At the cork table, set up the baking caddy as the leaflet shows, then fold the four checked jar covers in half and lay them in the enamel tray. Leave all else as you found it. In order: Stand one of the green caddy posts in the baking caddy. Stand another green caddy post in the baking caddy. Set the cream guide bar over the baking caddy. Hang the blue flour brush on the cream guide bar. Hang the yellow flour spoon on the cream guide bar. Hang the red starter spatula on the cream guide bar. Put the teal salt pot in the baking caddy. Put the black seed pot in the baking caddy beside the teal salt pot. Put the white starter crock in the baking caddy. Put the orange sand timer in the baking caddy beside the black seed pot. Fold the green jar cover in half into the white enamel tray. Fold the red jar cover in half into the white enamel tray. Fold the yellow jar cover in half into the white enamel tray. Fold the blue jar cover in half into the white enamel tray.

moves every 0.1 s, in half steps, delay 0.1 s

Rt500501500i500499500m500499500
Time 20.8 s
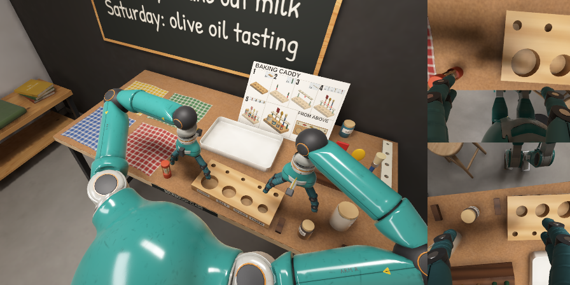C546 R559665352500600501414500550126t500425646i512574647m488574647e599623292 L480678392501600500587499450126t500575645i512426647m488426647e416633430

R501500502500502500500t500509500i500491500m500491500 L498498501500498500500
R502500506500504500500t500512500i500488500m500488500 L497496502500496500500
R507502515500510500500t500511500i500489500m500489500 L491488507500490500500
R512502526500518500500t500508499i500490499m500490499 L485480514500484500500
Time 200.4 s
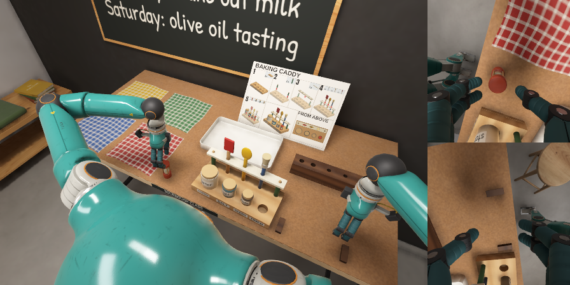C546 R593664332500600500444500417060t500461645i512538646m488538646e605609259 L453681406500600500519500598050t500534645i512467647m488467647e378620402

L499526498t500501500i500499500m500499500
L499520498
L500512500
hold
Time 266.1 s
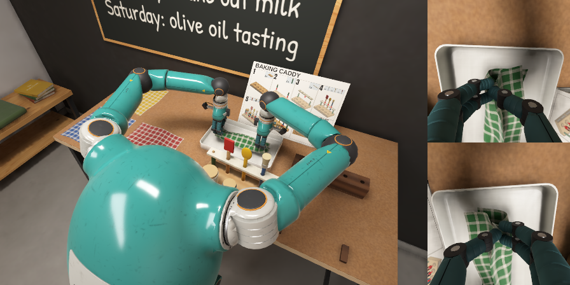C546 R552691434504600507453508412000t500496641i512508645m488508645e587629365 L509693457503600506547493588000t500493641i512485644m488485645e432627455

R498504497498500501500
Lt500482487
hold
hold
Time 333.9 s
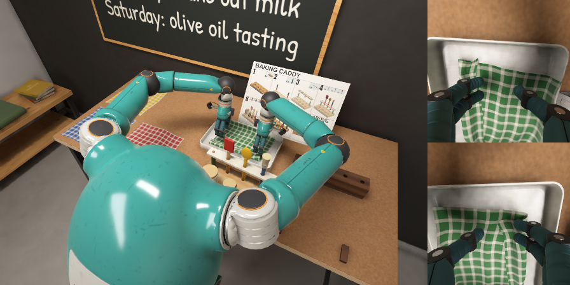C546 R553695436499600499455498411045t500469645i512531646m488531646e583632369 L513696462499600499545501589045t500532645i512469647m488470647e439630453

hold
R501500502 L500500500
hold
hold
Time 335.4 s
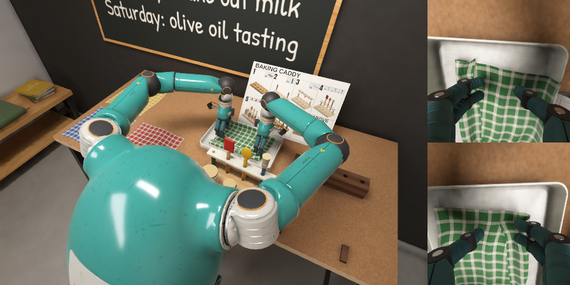C546 R553695437499600499455499411045t500469645i512531646m488531646e582631370 L513697462499600499545501589045t500532645i512469647m488470647e439631453

R509502531 L499516498
R508504529 L499516498
R506506524 L499516498
R504510515 L500512500
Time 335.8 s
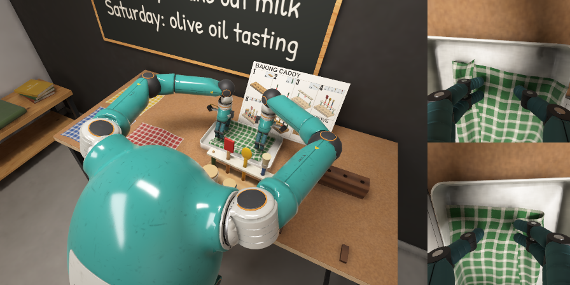C546 R555696443499600499455498411045t500469645i512531646m488531646e579632373 L512700462499600499545501589045t500532645i512469647m488470647e439632453

R501514507 L500510500
R498516501 L502508499
R496514498 L500508500e503496500
R493508491 L500506500
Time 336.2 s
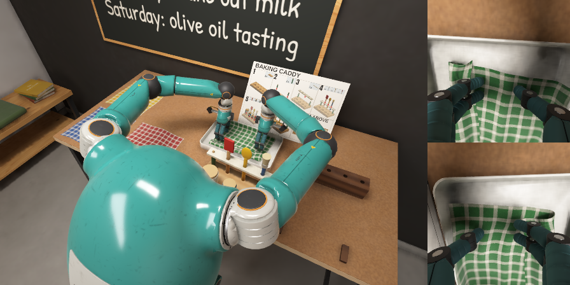C546 R555699445499600499455499411045t500469645i512531646m488531646e578634375 L513702462500600499545501589045t500531645i512469647m488470647e439632453

R491502482
R490500480
R490500480
R487500480
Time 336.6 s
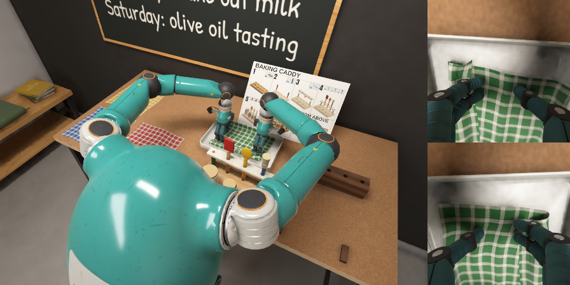C546 R553699441499600499455499411045t500469645i512531646m488531646e580634372 L513702462500600499545501589045t500531645i512469647m488470647e439632453

R487498480
R490500480 Lt500501501
R490500480
R487500480
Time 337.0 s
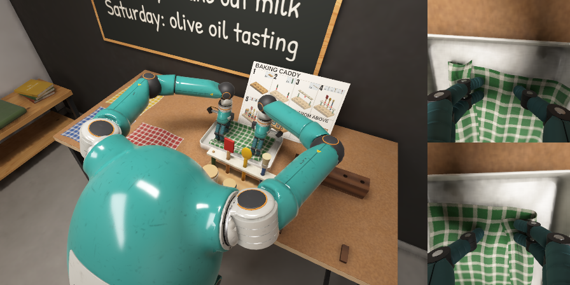C546 R550699437499600499455499411045t500469645i512531646m488531646e582634370 L513702462500600499545501589045t500531645i512469647m488470647e439632453

R488500481
R491500485
R493500488e504492495
R497500492 Lt500502500
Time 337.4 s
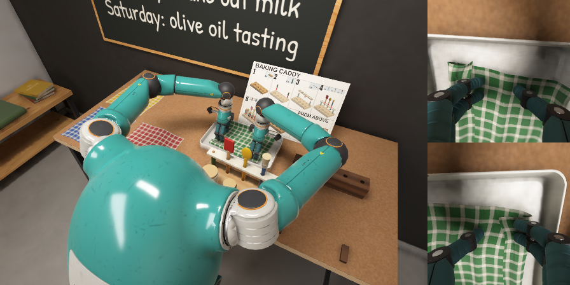C546 R548699433499600499455499411045t500469645i512531646m488531646e583634369 L513702462500600499545501589044t500531646i512469647m488470647e439632453

hold
R500502500
hold
Lt500502501
hold
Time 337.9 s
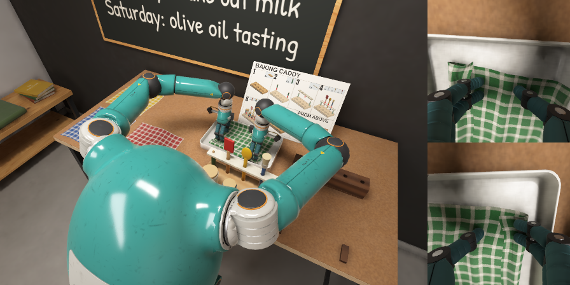C546 R547699432499600499455499411045t500469645i512531646m488531646e584633368 L513702462500600499545501589045t500531645i512469647m488470647e439632453

R501496502t500502500i500499500m500499500
R501490502t500508498i500494499m500494499
R505488504t500503500i500498500m500498500
R509488508t500509498i500493499m500493499
R515492513t500497501i500501501m500501501
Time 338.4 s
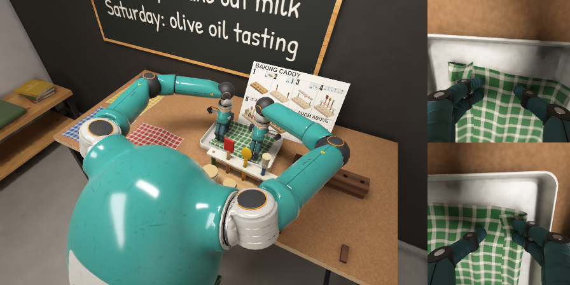C546 R548697433499600499455499411037t500474645i512528646m488527646e584632368 L513702462500600499545501589045t500532646i512469647m488470647e439632453

R518498517
R514504515
R507510509i500501500m500501500
R502516503
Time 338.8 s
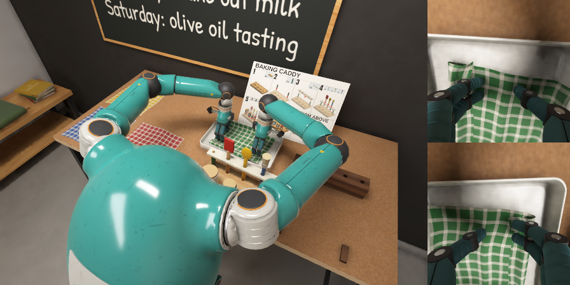C546 R551697436499600499455499411040t500471645i512528647m488528647e583632369 L513702462500600499545501589045t500532646i512469647m488470647e439632453

R500518500
R500516500
R500512500 L497508500
R501510502 L497510500
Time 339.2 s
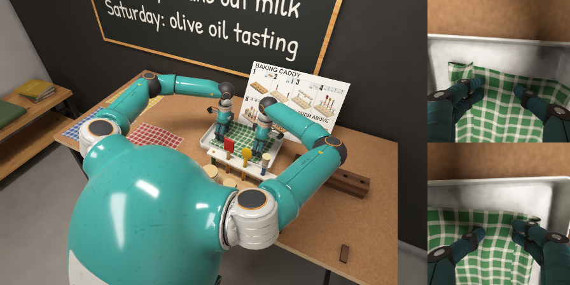C546 R551700436499600499455499411040t500471645i512528647m488528647e583634369 L513702462500600499545501589045t500532646i512469647m488470647e439632453

R501508502
R500510500
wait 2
Rt500504500i500496500m500495500 Lt500495500i500505500m500505500
hold
